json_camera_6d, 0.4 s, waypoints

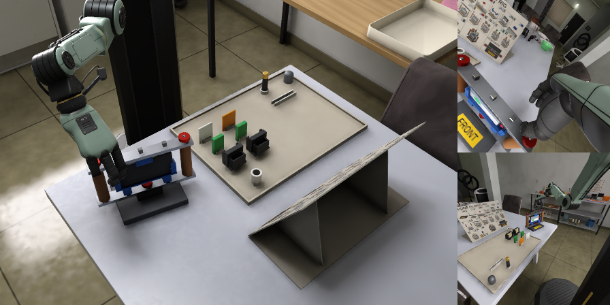R -284 37 1115, -1 69 72, 61 57 -54, 51, tips 26 21 149, 31 90 150, 8 91 150, -13 48 79. Base. Camera 1778, 1 -70 -71
{"arm": {"position": [-0.284, 0.037, 1.115], "rotation": [0.789, -0.439, 0.431, 0.615, 0.575, -0.540], "gripper": 0.051, "thumb": [0.026, 0.021, 0.149], "index": [0.031, 0.090, 0.150], "middle": [0.008, 0.091, 0.150], "ring": [-0.013, 0.048, 0.079]}, "base": [0.000, 0.000, 0.000]}

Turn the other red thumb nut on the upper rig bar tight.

{"arm": {"position": [-0.307, 0.047, 1.104], "rotation": [0.784, -0.437, 0.440, 0.620, 0.567, -0.543], "gripper": 0.045, "thumb": [0.016, 0.026, 0.147], "index": [0.031, 0.090, 0.150], "middle": [0.008, 0.090, 0.150], "ring": [-0.013, 0.048, 0.079]}, "base": [0.000, 0.000, 0.000]}
